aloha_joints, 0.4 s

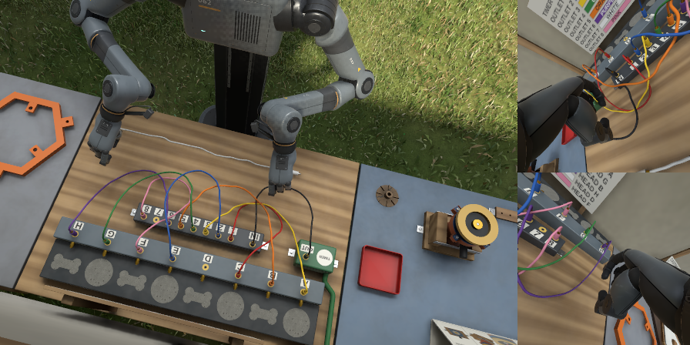R joints 1 53 -28 133 8 -86 57, 479 -273 153, 1 -17 -99, 98 -19 4, 11, tips 17 27 108, 26 66 109, 6 44 75, -13 40 66. L joints -3 42 -28 137 2 -92 43, 444 239 149, -4 20 -98, -100 -7 3, 12, tips 17 -27 108, 26 -66 108, 6 -44 75, -13 -40 67. Torso joints 766. Base. Camera 877 175 1236, -38 0 -92, -22 97 9
[-0.047, 0.726, -0.491, 2.385, 0.034, -1.603, 0.747, 0.12, 0.017, -0.027, 0.108, 0.026, -0.066, 0.108, 0.006, -0.044, 0.075, -0.013, -0.040, 0.067, 0.025, 0.930, -0.491, 2.319, 0.140, -1.493, 0.989, 0.12, 0.017, 0.027, 0.108, 0.026, 0.066, 0.109, 0.006, 0.044, 0.075, -0.013, 0.040, 0.066, 0.766, 0.000, 0.000, 0.000]

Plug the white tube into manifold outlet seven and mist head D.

[-0.221, 0.803, -0.657, 2.390, -0.367, -1.595, 0.886, 0.12, 0.017, -0.027, 0.108, 0.026, -0.067, 0.108, 0.006, -0.044, 0.075, -0.013, -0.040, 0.067, -0.234, 1.084, -0.553, 2.382, -0.182, -1.472, 1.059, 0.12, 0.017, 0.027, 0.108, 0.026, 0.066, 0.109, 0.006, 0.043, 0.075, -0.013, 0.040, 0.066, 0.766, 0.000, 0.000, 0.000]
